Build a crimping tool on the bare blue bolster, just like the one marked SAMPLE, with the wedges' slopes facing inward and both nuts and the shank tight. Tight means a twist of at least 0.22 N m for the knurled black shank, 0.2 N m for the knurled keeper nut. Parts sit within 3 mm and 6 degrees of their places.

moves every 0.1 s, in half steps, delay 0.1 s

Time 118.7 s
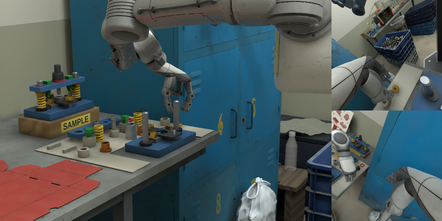C515 R553543692507599486416513552104t509490633i525612635m507613635r489613631e638537711 L508608654500600500415500448033t514474634i525425636m506424635r489456571e479531564

L503524497
hold
L502500498
hold
hold
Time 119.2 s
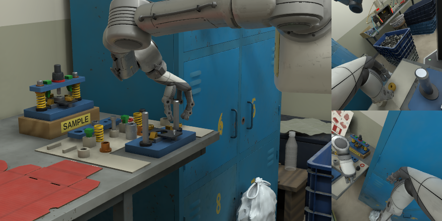C515 R553543692507599486416513552104t509490633i525612635m507613635r489613631e638537711 L509612654500600500415500448033t515474634i525425636m506424635r489456571e480534564

hold
hold
L499508496500498500500
L499518496
L502522498500500500500
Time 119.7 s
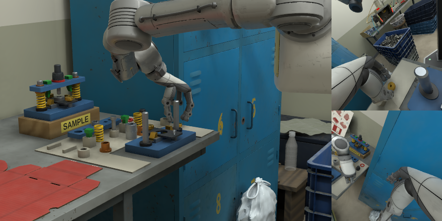C515 R553543692507599486416513552104t509490633i525612635m507613635r489613631e638537711 L509613654500600500415500447033t514474634i525425636m506424635r489456571e480534564

L502518498t500498500i500504499m501501500
L502510498t501495500i500507499m501504500
Li500506500m500504500
Lt501496500i500504500m500505500
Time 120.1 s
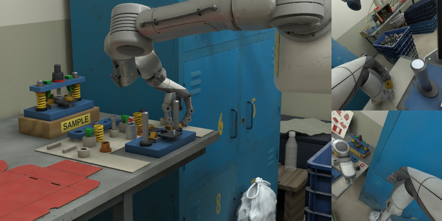C515 R553543692507599486416513552104t509490633i525612635m507613635r489613631e638537711 L508617654500600500415500448026t515471634i526430635m507427635r489456571e481537564

Lt501496500i500504500m500505500
Li500505500m500504500
Lt500501500i500501500m500505500
Lt500497499i500502499m500501499
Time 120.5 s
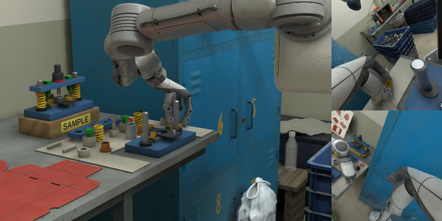C515 R553543692507599486416513552104t509490633i525612635m507613635r489613631e638537711 L509617654500600500415500448020t515469635i526433636m507432635r489456571e481537564

Lt501490498i499504499m500502499r500500498
Lt502485496i499505498m500503498r500500497
Lt501489497r500500497
Lt501490497i499506498m499505498r500500497e502486510
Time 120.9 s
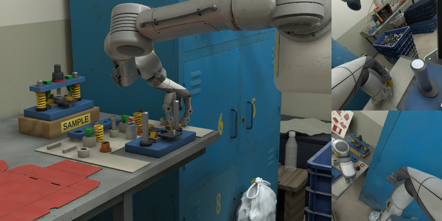C515 R553543692507599486416513552104t509490633i525612635m507613635r489613631e638537711 L508617654500600500415500448018t516467634i526433635m507432635r489456569e481537564

Lt501490497m499506498r500500497e502466520
Lt501490497r500500497e505456521
Lt501489497r500500497e507460523
Lt501489497r500499497e511456520
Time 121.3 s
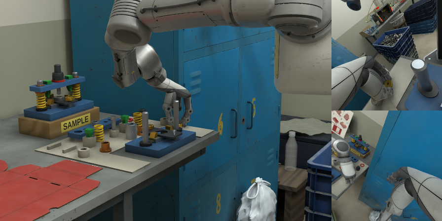C515 R553543692507599486416513552104t509490633i525612635m507613635r489613631e638537711 L508617655500600500415500448018t516467634i526434635m506432635r489456565e481531567

L502496498t501489497r500499497e511462522
L502490498t500489497r500499497e507474515
L502480498t500489497r500499498e503478503
L499460496t500489497
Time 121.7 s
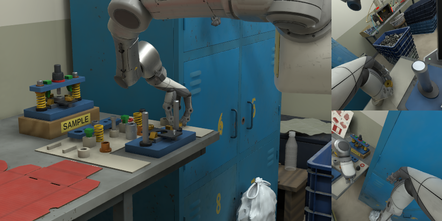C515 R553543692507599486416513552104t509490633i525612635m507613635r489613631e638537711 L509616655500600500415500448018t516467634i526434635m506432635r489455561e483523570

L501440496t500489497r500498499
L501420496500498500500t500489497
L500408492500490500500t500489497
L500408473500468500500t500488497i499507498m500506498
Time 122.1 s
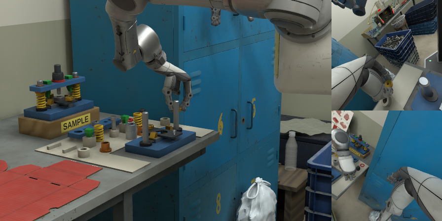C515 R553543692507599486416513552104t509490633i525612635m507613635r489613631e638537711 L508602654500600500416500446018t516467634i526434635m506432635r489453560e481512568

L498420455500444498500t500486497i499508498
L497442439500426498500t500486496
L497464433500416500500t500486496
L497478433500412500500t500486496
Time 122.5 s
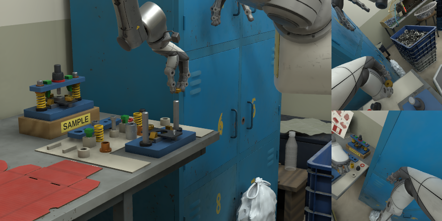C515 R553543692507599486416514552104t509490633i525612635m507613635r489613631e638537711 L507587644500600500448500415017t516467634i526434635m507432635r489453560e478491556

L498486435500412500500t500486496m500507497
L498492435500414500500t500486496
L497494433500414500500t500486496
L495494431498412502500t500486496
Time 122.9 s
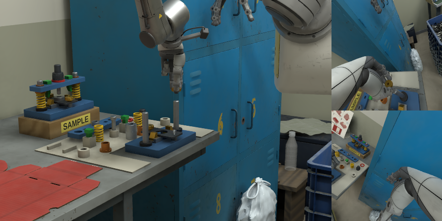C515 R553543692507599486416514552104t509490633i525612635m507613635r489613631e638537711 L507584629501600501519500402017t516467634i526434635m507432635r489453560e486468551

L495494431498412502500t500486496e541460528
L495504433498412502500t500486496e517492523
L496518435498416502500t500486496e488532519
L498540443497430503500t500486496e465570518
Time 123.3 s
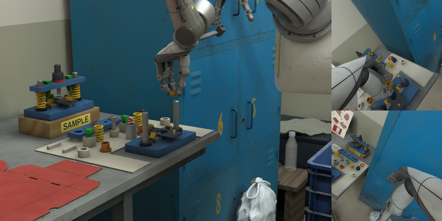C515 R553543692507599486416513552104t509490633i525612635m507613635r489613631e638537711 L505584616501600502570501429017t516467634i526434635m507433635r489453560e490463553

L499556457496446501500t500486496e455594518
L503564475498468500500t500486496e451610511
L504562491498486500500t500486496e455614502
L505556497t500486496e464602496
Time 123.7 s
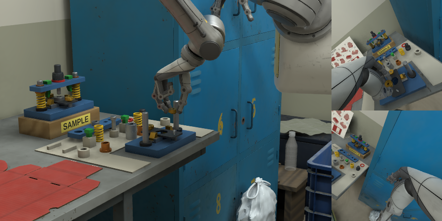C515 R553543692507599486416513552104t509490633i525612635m507613635r489613631e638537711 L504597608500600500590500457017t516467634i526434635m507433635r489453560e478488554

L504542499t500486496e479570498
L502524500t500486496e493534504
Lt500486496
Lt500486496
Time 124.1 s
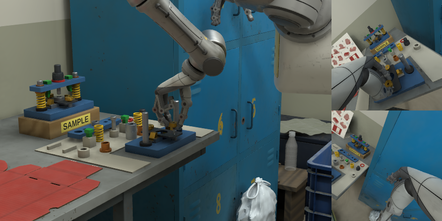C515 R553543692507599486416513552104t509490633i525612635m507613635r489613631e638537711 L504603608500600500590500457017t516467634i526434635m507433635r489453560e475497554

L502498498t500486496
Lt500486496
Lt500486496
Lt500486496m500506498
Lt500486496
Lt500486496
